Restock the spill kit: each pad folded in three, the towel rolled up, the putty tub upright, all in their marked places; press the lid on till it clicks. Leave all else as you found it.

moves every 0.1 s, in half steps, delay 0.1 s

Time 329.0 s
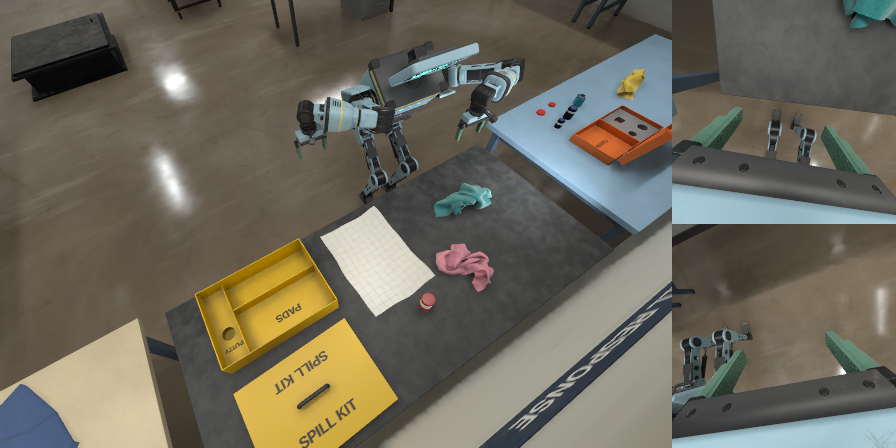C558 R461746497500600500410500457110e536706501 L644758528500600500410500456110e695714585

hold
R500496500 L500496500e501504497
R500486500e497496497 L498484501e502516490
R499472503e496490495 L498470501e503514486
R499460503e495478498 L500460500e499502487
R500450500e494470501 L500450500e497494488
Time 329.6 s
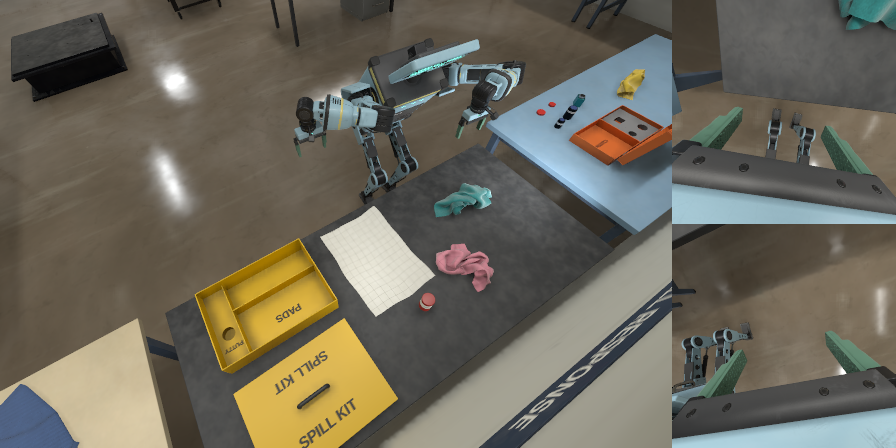C558 R461740498500600500410500457110e535703501 L644752529500600500410500456110e695716582

R500448500e494466502 L500448500e495488489
R500452500499500498500e494464502 L500450500499500498500e495480493
R500454500e495464504 L500454500e494476496
R500462500e499468503 L500462500500500500500e497478497
R500462500e499468503 L500462500e497476497
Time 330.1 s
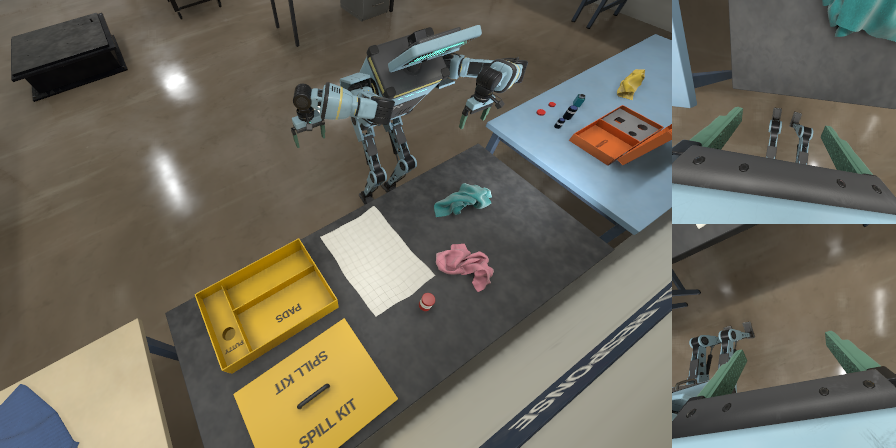C558 R461727498501600500410501457110e534694501 L644738529500600500410500456110e693711580

R500458500e499464503 L500458500e495472498
R500456500e500462504 L500454500e495472498
R500456500e500462504 L500456500e495472498
R499458498e500464504 L500458500e493472499
R501460497e499468503 L499462498e493476499
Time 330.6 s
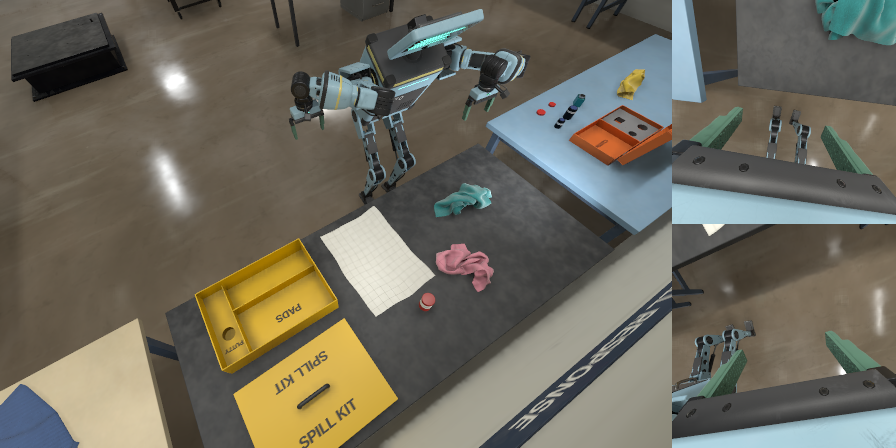C558 R461715498501600500410501457110e533684503 L644726529500600500410500456110e692703580

R502470499e501472502 L499472498e494480501
R500484500501500502500e502488499 Le498494501
R499498498 L500500500501500502500
hold
hold
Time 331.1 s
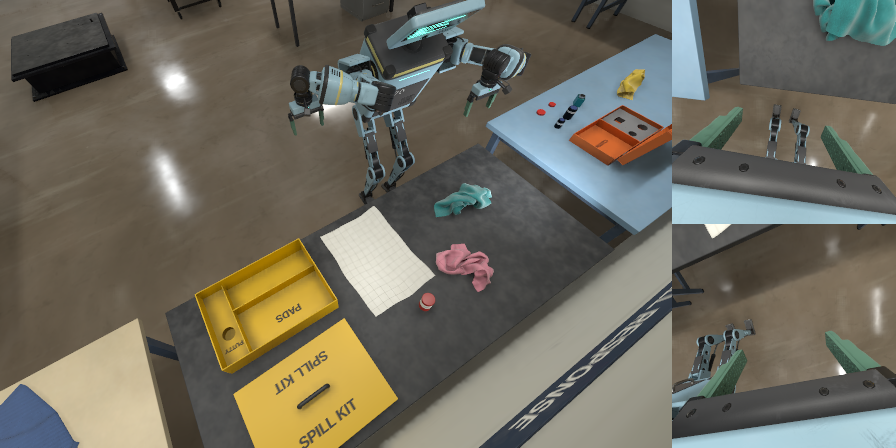C558 R461711497500600500410500457110e534681502 L644723528499600500410500456110e691701580

L500496500
hold
R512500488493500505496e524494509 L483500501500500509497
R536504463480498519500e572498526 L446500506500496530500e508502509
R558508442469498529495e606522535 L420496513504492549497e512492519
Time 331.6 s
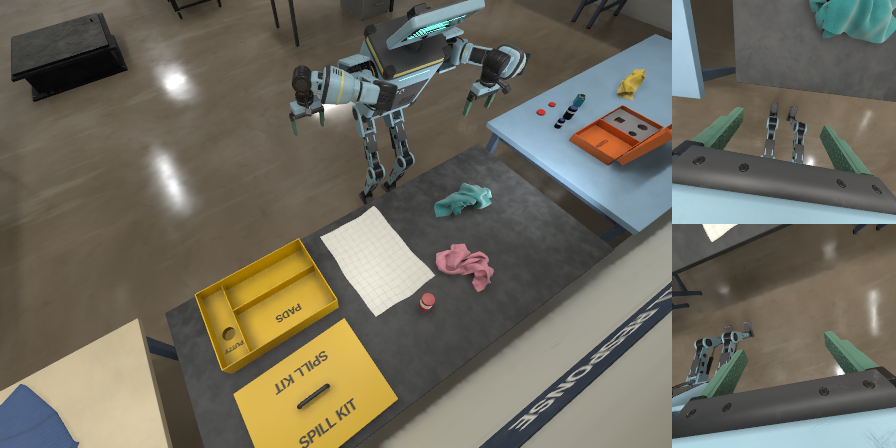C558 R464712493494600493410491457106e541681505 L639723529489599500411490455107e691702580

R567508434463498531500 L413486516506488559500e516496521
R554506444469498524500e581556526 L425480513506488550500
R527504471e531554502 L459488507505494526500
R503502492496500502500e493548483 L486494502501498508500
Re478552475 L496500500
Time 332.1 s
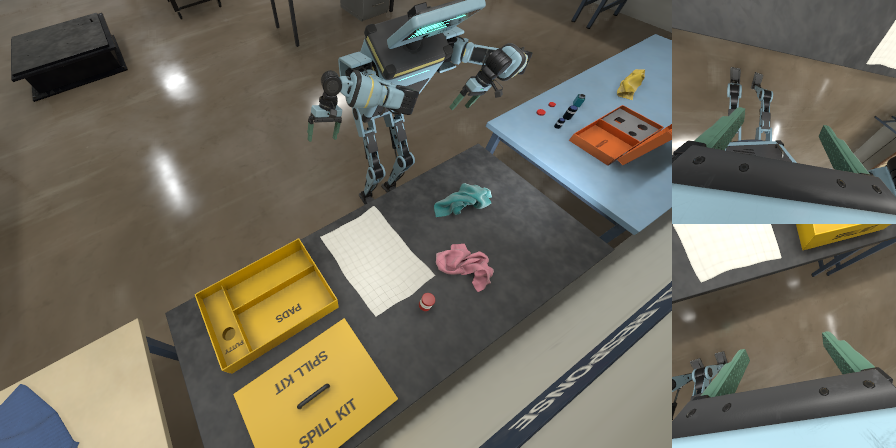C558 R475713483477594473414468460102e556694508 L624721531458591502422465448104e693703582

R500498500500500500497e477550477 L500496500500500500497
R524504479489498505500e507552497 L478488505505494517500
R556510448473494514500e553562527 L441468510510486544500
R558508449473494514500e549564529 L443466509509486542500
R531502476e509554505 L474482505505492522500
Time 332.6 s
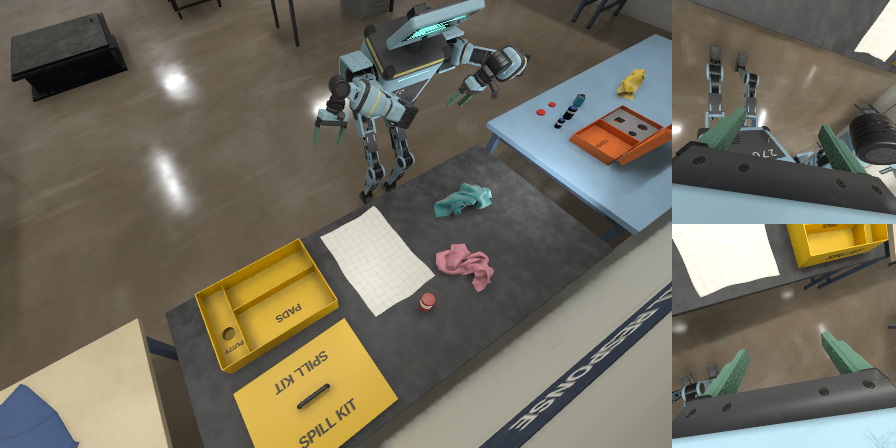C558 R483714475471587460418456463099e561710510 L616716533439580502435452441101e694706583

R502502495e476550484 L492494501502498506500
Re465546480
R506502493498498501496e476542489 L494496501502498504496
R546508465483494505500e526544524 L469470505510488528500
R579514442469490509500e560556553 L448444505519480549500
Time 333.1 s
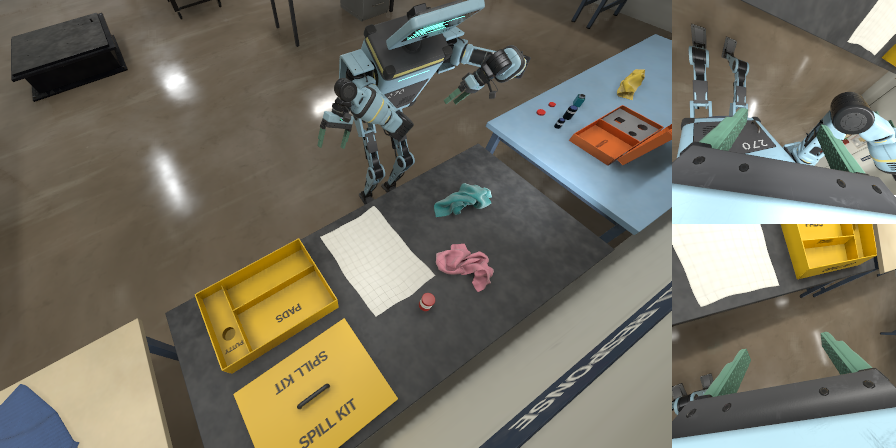C558 R487715470470584454420452465095e558723509 L611712533431572502444448436097e694708583

R562510456476494506500e530556535 L464456502513484536500
R521506484492498501500e483550501 L487484501506494515500
Re458542483
Re453540481
R526504484491494500497 L490480498506492515497
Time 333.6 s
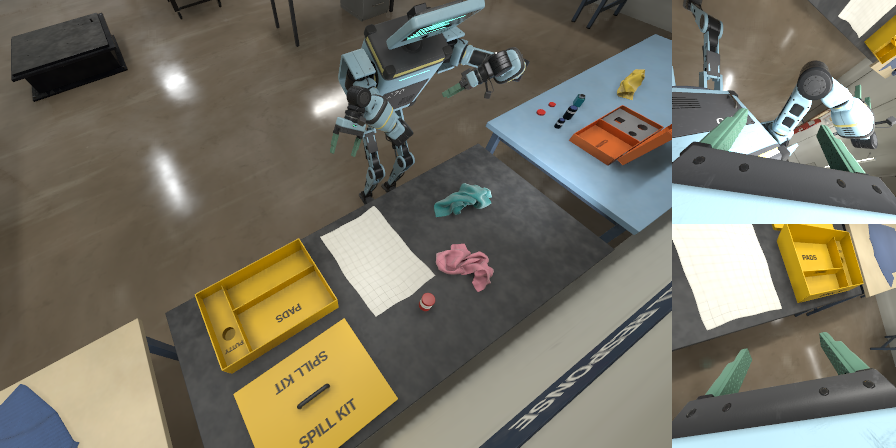C558 R495717465469577445422446468095e556736511 L606707534420560501457444429097e695711583

R575512452476486495500 L471442493520478541500
R612518432464480492496 L467412484535466561496
R624520429461476491500e527572562 L479402472542462567500
R629520436460472489497e488596553 L495404459546458567496
R631522445462468488500e463600546 L512410447551456567500
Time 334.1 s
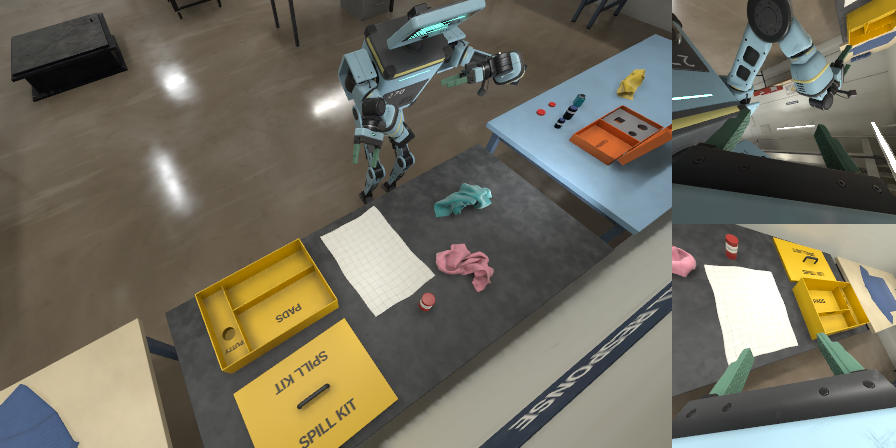C558 R523721449487558420424442470085e562752524 L601685527402515485508462408086e696717586

R636520457465462489496e448594542 L534422437555454568496
R640520470468458492500e432586534 L556438428557452567500
R630520489472454495497e437570531 L568460425557454562496
R620522509478450499500e442556527 L575484426560456557500
R607520526485450505496e450540521 L577502432557458552496
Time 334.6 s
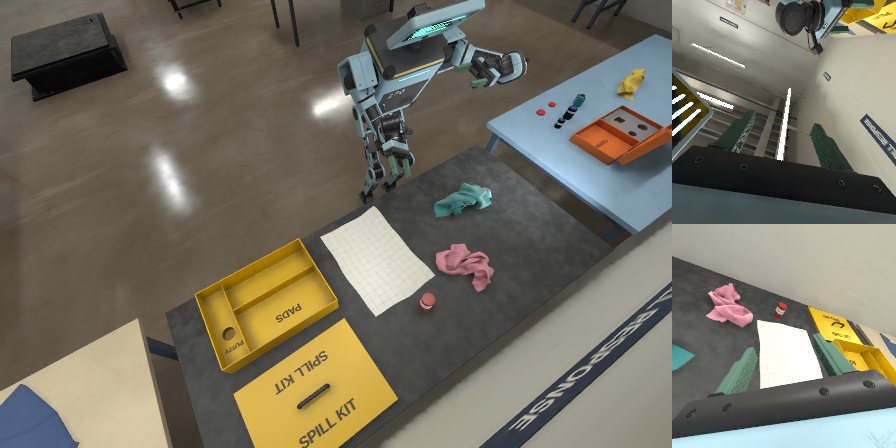C558 R559726443524535409435437459078e547773534 L615672508421481442551530420078e702711596

R589522540491454510500 L579520442552460545500
R573524549497458514500 L581534450551462541500
R567524558503458516497 L584550457553460538496e498406546
R562526569509460520500 L587566465556458539500e490408542
R559528577514462527496 L594586470563456540497
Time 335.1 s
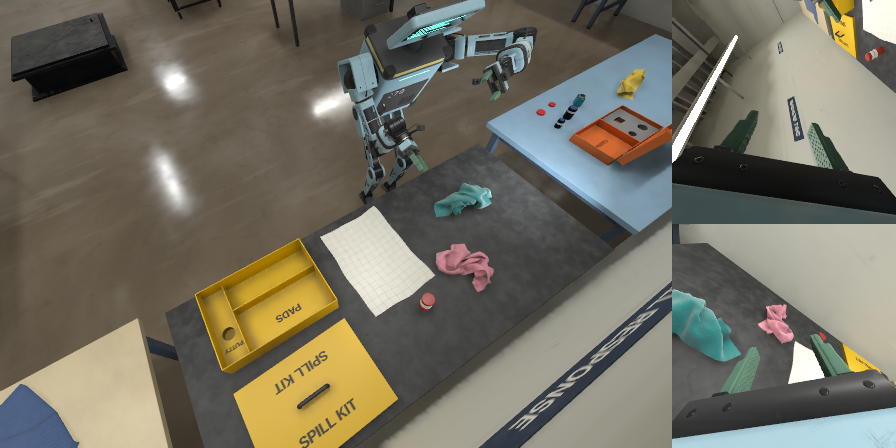C558 R580733457552540425464430438071e542778538 L637682496454492412549581467070e704688609

R559528590517464534500 L593598488565454539500
R555528598521466539497e522480486 L589614505568454536496
R540520578519476533500e528478488 L568594516553464527500
R524510551514486522500e510482483 L540560517535476515500
R517506534509490516500e477484462 L522544516526484510500
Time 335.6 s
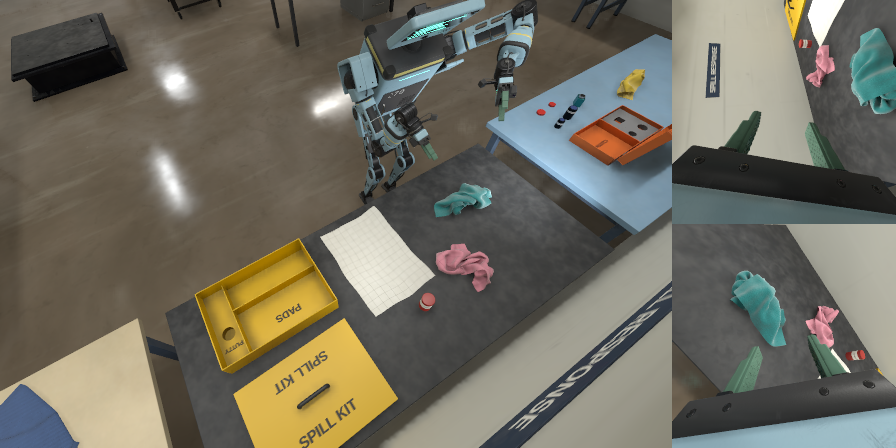C558 R592739478554565447501436423064e546774534 L656706497483529406523594525063e697668615

R515504529508492514500e424476424 L517538514521486508500
R513508529508494514500e401462408 L518536516521486508500
R508510529510494513500e421454423 L518536516521488508500e490486502
R509508531510492513500e449452442 L518538516521488508500e501502502
R517508540512492517496e461440441 L523548527524484511497e504506505
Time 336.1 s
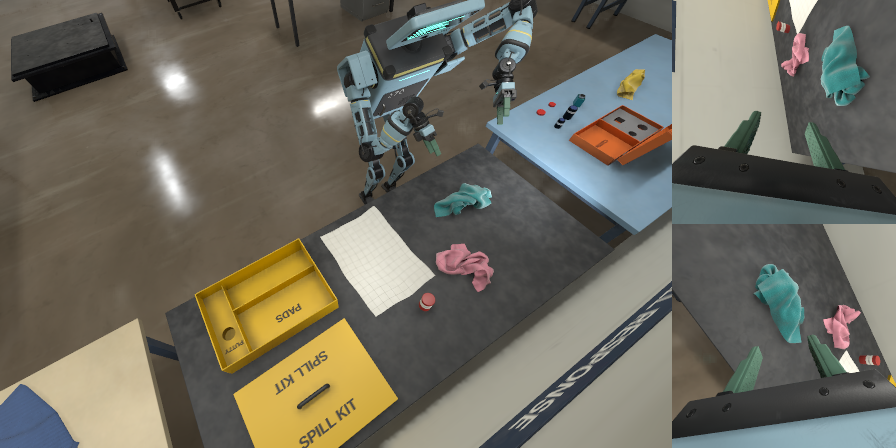C558 R596741487548575455515443419064e527764516 L661716501491546412511589545063e694663616

R525512552516490521500e475422437 L525560544534478514500e507506510
R527514562517490525500e492412440 L526570556541476515500e509510511
R530514570519490529497e512408451 L526576565547474517496e517522510
R537518584525490533500e539406464 L524586592558470518500e532546514
R542522597529490537496e565410479 L522592617567466519497e541566519
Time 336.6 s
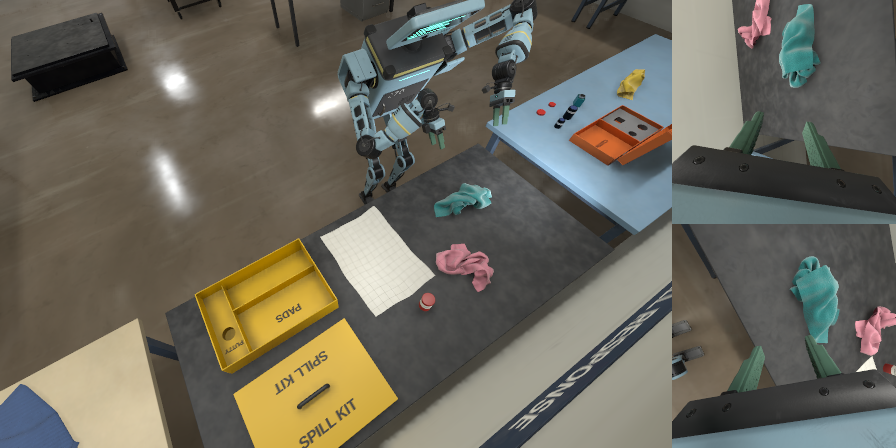C558 R604746504530592473534463413057e528741502 L668735518501577436485563576056e698669619

R544522601529492537500e579428496 L517582634570468516500e537572521
R544520597528494534497e582440508 L510566639571470513497e531568517
R544520588527496527500e573444512 L502548641568474510500e526562515
R541518574525500522500e560450513 L501530628561478506500e521552513
R525510544514500512500e534470509 L500514576538488503500e511532506
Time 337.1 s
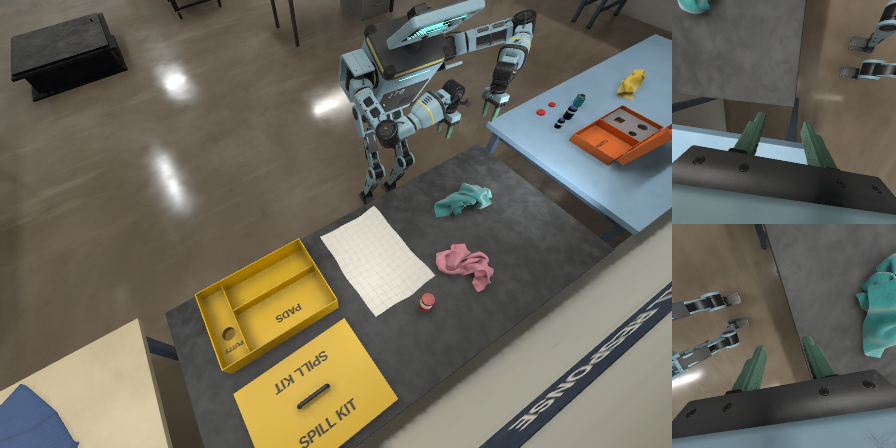C558 R615752529501600498544498410050e547725503 L671752554500600494458506591050e707687625

L500504524513496501500
R500500500502500499500 L500500500
hold
hold
hold
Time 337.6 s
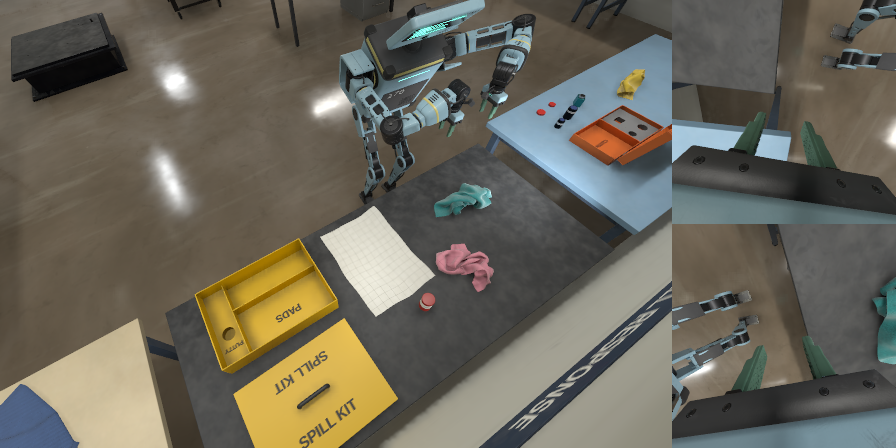C558 R617752530500600500544500410050e549723503 L671752557500600500457500590050e707688625

hold
L502502499
hold
hold
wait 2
B501498500
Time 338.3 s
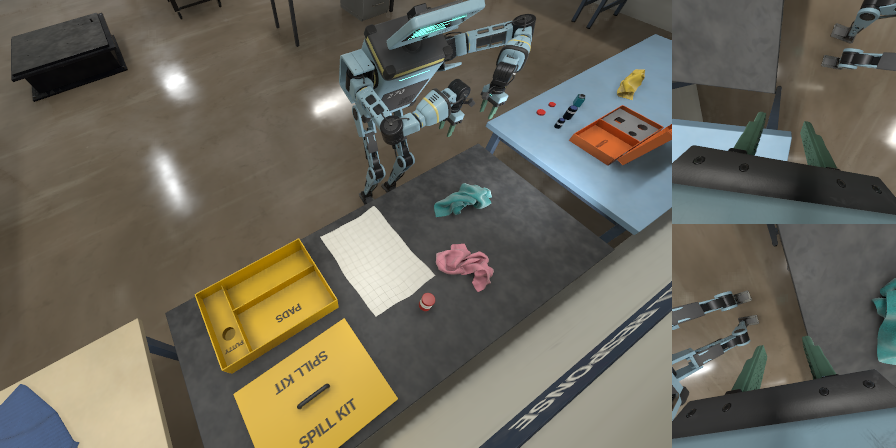C558 R617752530500600500544500410050e549723503 L671753557500600500457500590050e707689625

B501496500
B502494501
B503493501
B503491501
L500500500 B503489500
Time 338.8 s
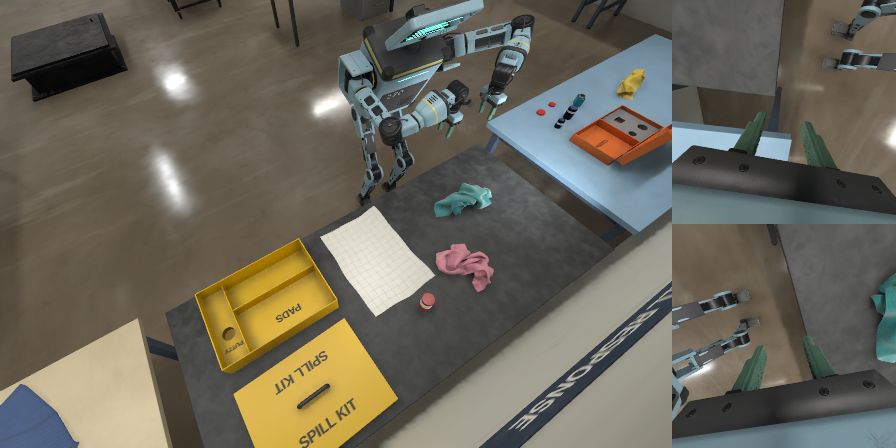C558 R614752528500600500544500410050e547723501 L669753555500600500457500590050e704689623

B504487501
B505486501
B506484501
B506482501
B507481502
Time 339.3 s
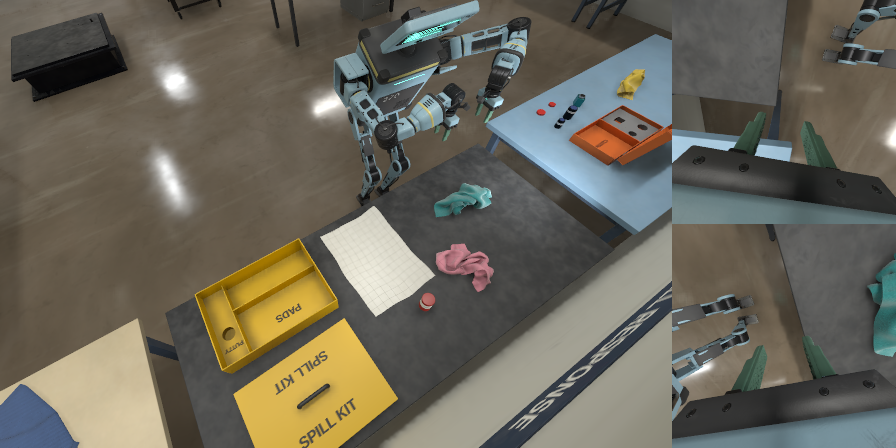C558 R609752522500600500544500410050e541723495 L663753550500600500456500590050e698689617

B507479502
B508478502
B508476502
B509475502
B509473502
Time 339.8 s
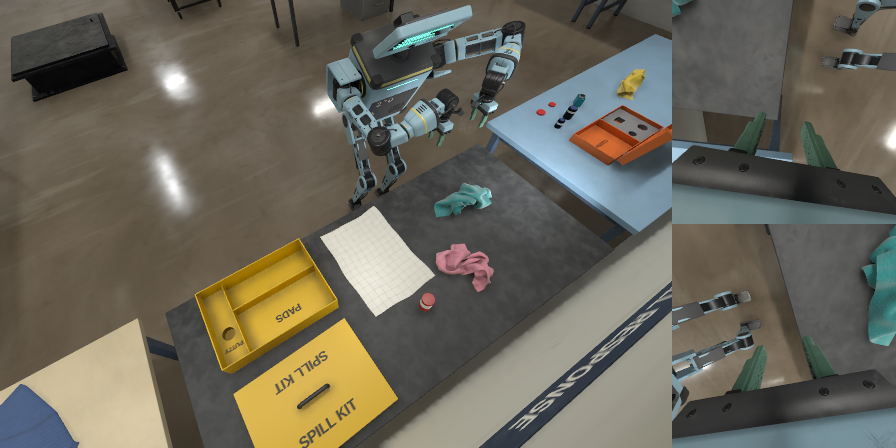C558 R600752513500600500545500411050e532723485 L654752541500600500456500590050e689689609

B510472502
B510471502
B510469502
B511468503
B512467503
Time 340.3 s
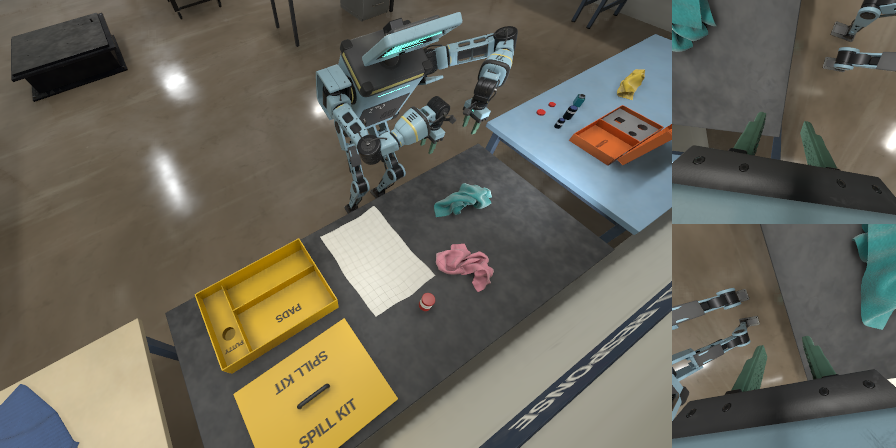C558 R588752502500600500546500411050e521723473 L642752530500600500455500589050e677689598

B512466503
B512465503
B512464503
B512464502
B513463502
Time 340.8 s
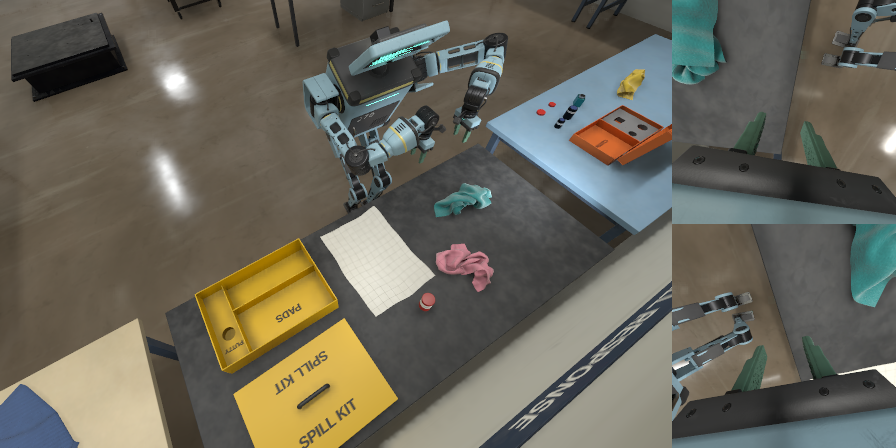C558 R575752487500600500547500412050e508723458 L629752516500600500454500589050e662689585

B513462503
B513461504
B514461503
B514460503
B514460503
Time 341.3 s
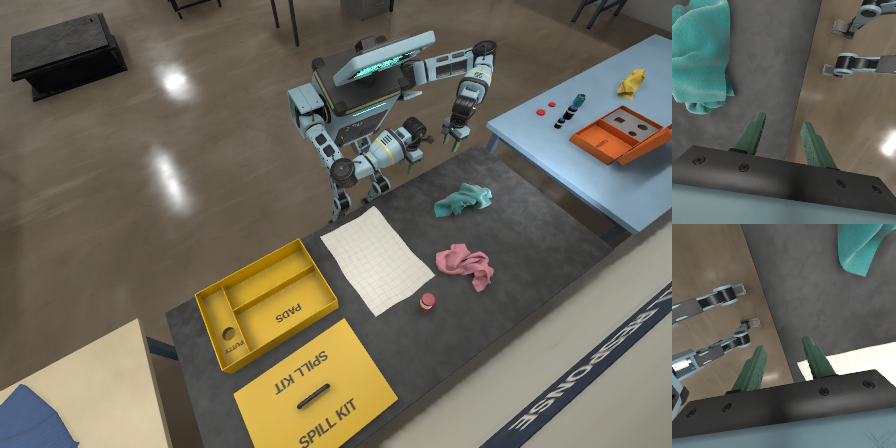C558 R561752472500600500548500412050e494723442 L614752501500600500453500588050e647689570

B514460503
B514460503
B514459503
B514459504
B514459504
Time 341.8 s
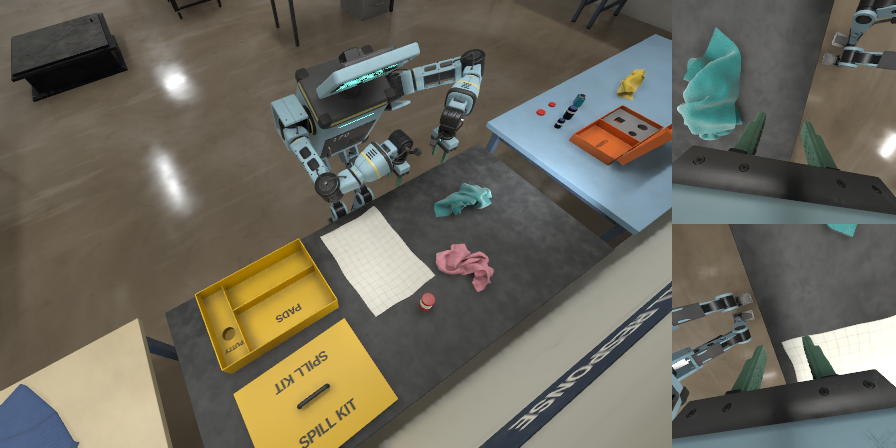C558 R546752455500600500549500413050e480723424 L599752485500600500452500588050e631689554

B514460503
B514460503
B514460503
B514460503
B514460503
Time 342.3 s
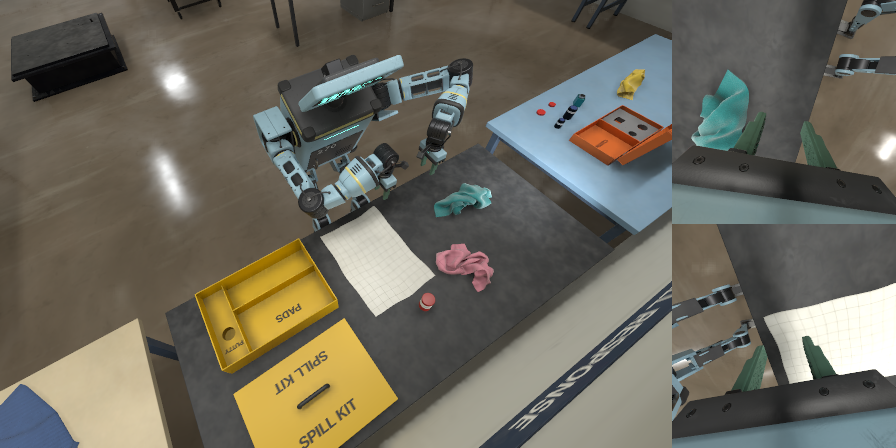C558 R531752438500600500550500413050e466723407 L584752469500600500451500587050e615689539

B513461503
B513462503
B513463503
B513463503
B512464503
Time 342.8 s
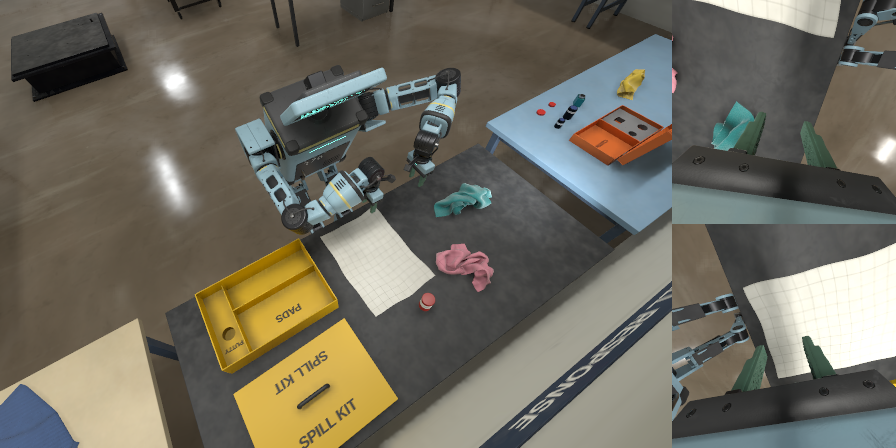C558 R518752422500600500551500414050e452723390 L570752454500600500450500586050e600689524

B512465503
B512466503
B511467502
B511468502
B511469502
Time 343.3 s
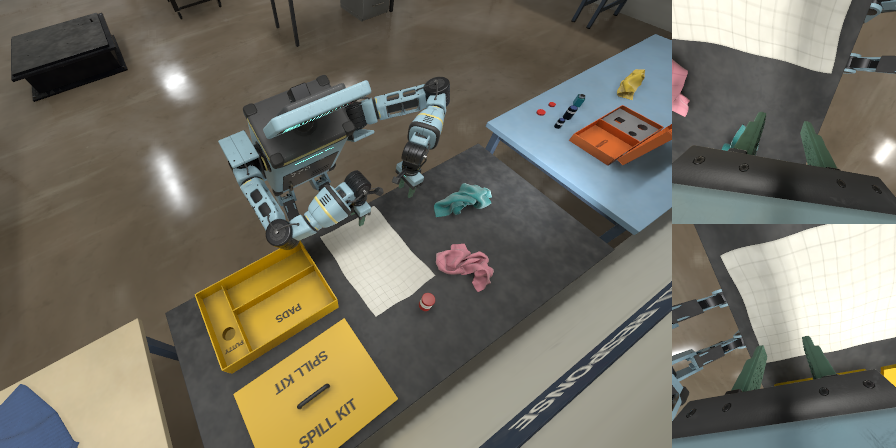C558 R506752408500600500552500414050e441723375 L557752440500600500449500586050e587689510

B510471503
B510472503
B509473502
B509474502
B508476502
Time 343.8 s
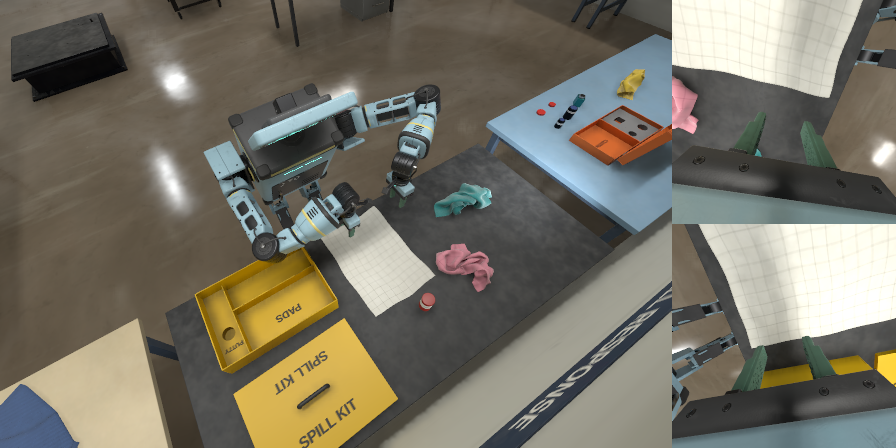C558 R496752396500600500552500415050e431723363 L547752429500600500448500585050e577689499

B508477502
B507479501
B507480501
B506482501
B506484502
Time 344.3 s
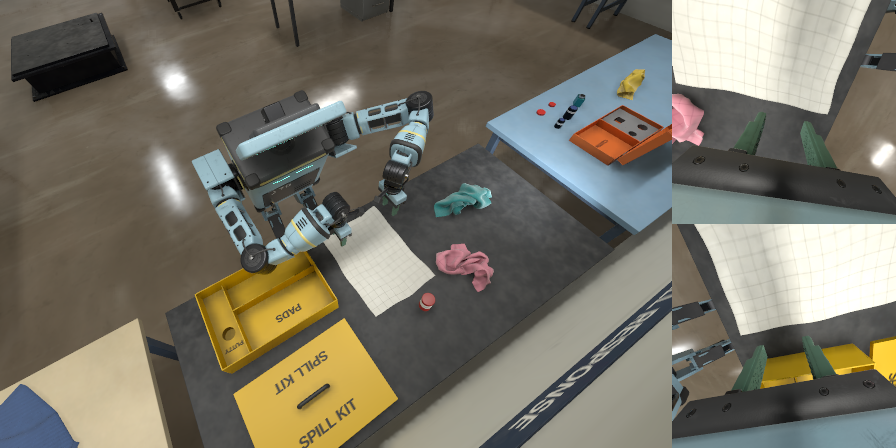C558 R489752387500600500553500415050e424723353 L540752420500600500448500585050e569689491

B505486501
B504487501
B504489501
B503491501
B503492501
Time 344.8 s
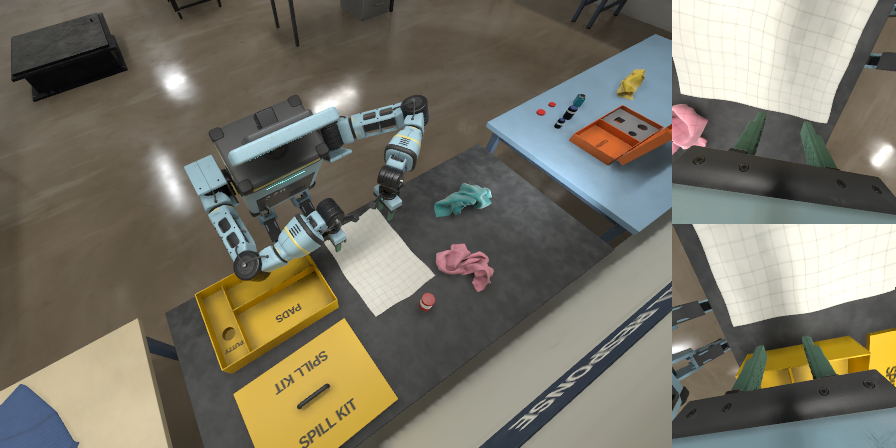C558 R485752382500600500553500415050e420723348 L536752415500600500447500585050e564689486

B502494500
B501496500
hold
hold
hold
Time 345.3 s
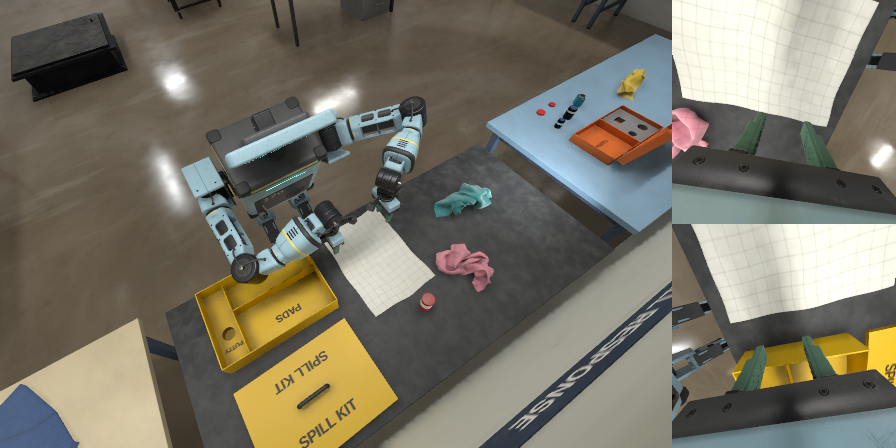C558 R483752381500600500553500415050e419723347 L535752414500600500447500585050e563689484

hold
hold
R510536509e499490498 L509534507
R521572517e504486500 L517572514
R528592519e510510509 L524594520
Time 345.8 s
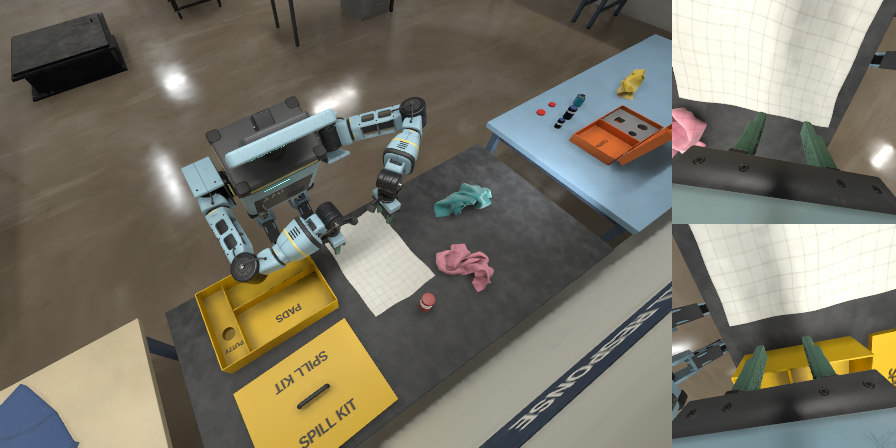C558 R486760383500600500553500415050e419722347 L536760415500600500447500585050e564692486

R530600520e517536519 L527600521
R528604520e519550524 L526604519e507550512
R525604522e517552525 L522604516e508556508
R516592513 L514590512
R507576506 L506574504
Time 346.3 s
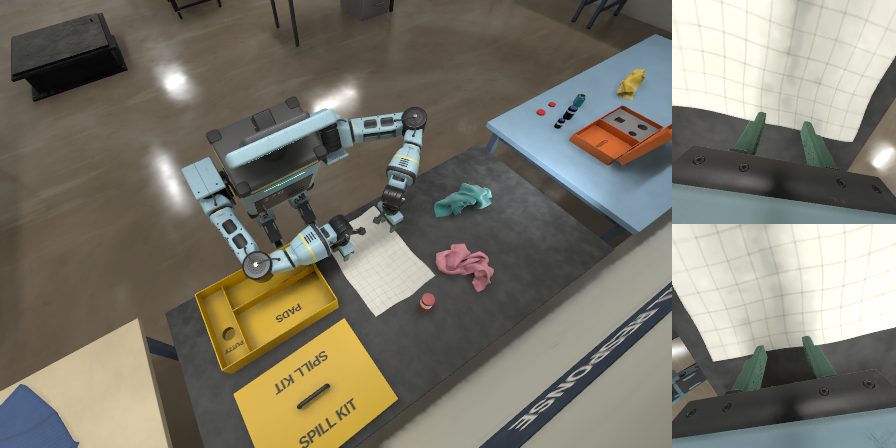C558 R493787387499600500554501416050e424734352 L543787420500600500447500585050e566705488

R501548502 L500548500
R498524501 L500524500
R500508500 L500508500
hold
hold
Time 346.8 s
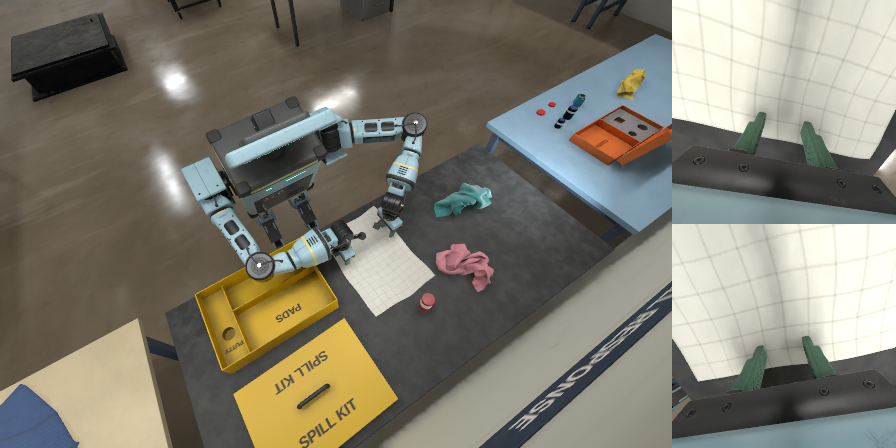C558 R493793388500600500554499416050e423737353 L543794420500600500447500585050e566707486

hold
L500504500
L500506500
hold
R500508500 L500508500
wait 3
R500508500500500500496 L500508500501500502496
R500506500
R499506498500500500496 L500508500500500500496
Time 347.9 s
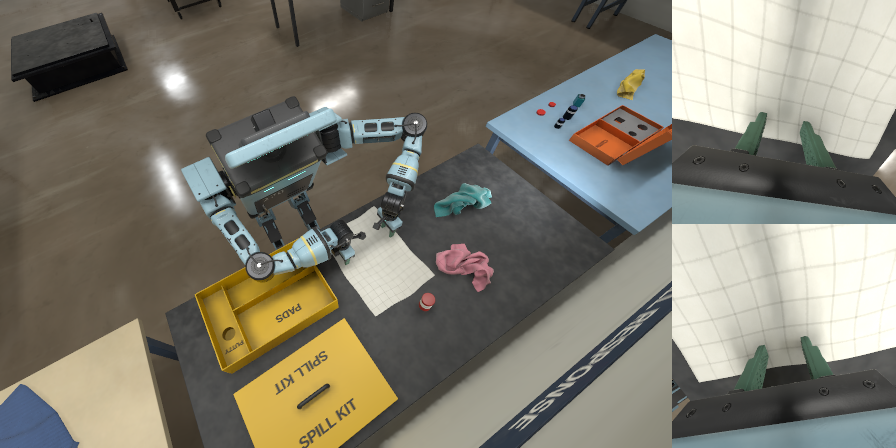C558 R493793388501600499554499416046e424737353 L543794420500600500447500585046e566707486

R497508499497500499500 L503508501500500500496
R497508497497502497496 L503508503501500502496
L503508503501498502496
R498508496496500500496 L503508503500498500496
L501508502502500499496
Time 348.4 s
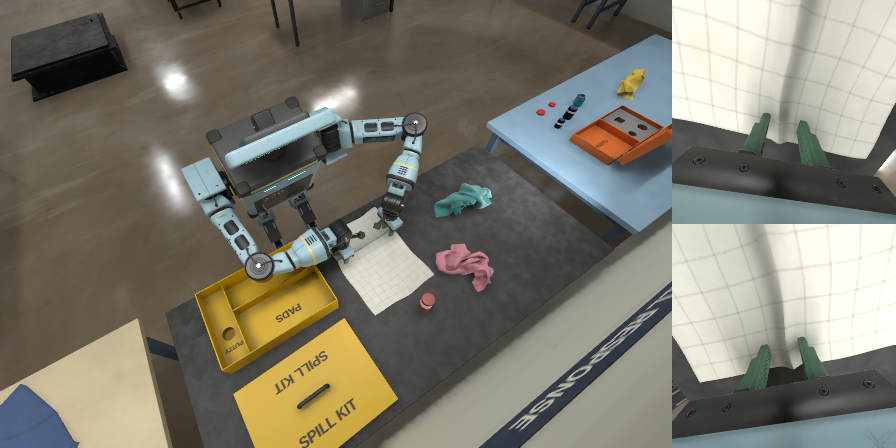C558 R492793388502600497553497415035e423737353 L543794420500600500447500585036e566707486

R501508497497500499496 L500510500503500501496
R501508497497500499500 L500510500501500502496
R501508497497500499496 L498508501500500500496
R504508498 L498508501500500500496
R504508498499500498496 L497510499501500502496
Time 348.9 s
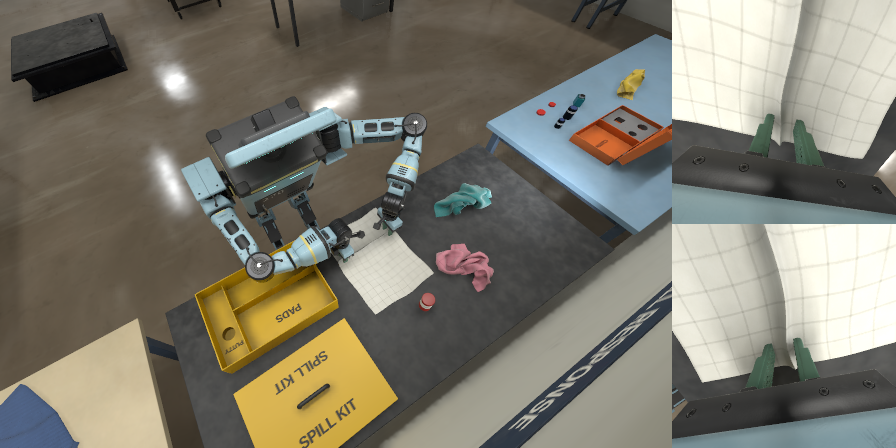C558 R493793388502600496553495416027e423737353 L543794420501600500447500585027e566707486

R504508498 L497510499501500502496
R502508499498500501496 L497508499501500502496
L498508501501500502496
R502508499499502498496 L500508500500500500496
L500508500500500500496
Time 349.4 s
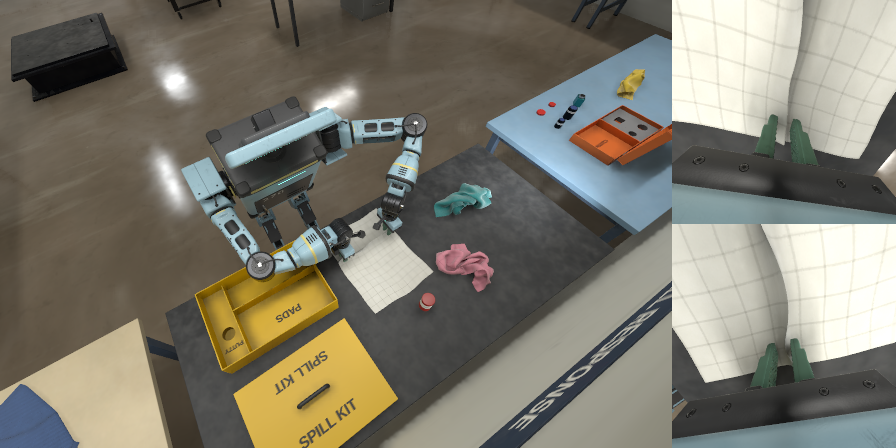C558 R493793388503600496553495416015e424737354 L542794420500600500446500584017e566707485

R501508497500500500496 L500508500501500502496
L500508500501500502496
R501508497498500501497 L501508502500502500496
hold
R499506498499500498497 L499508503501500502497
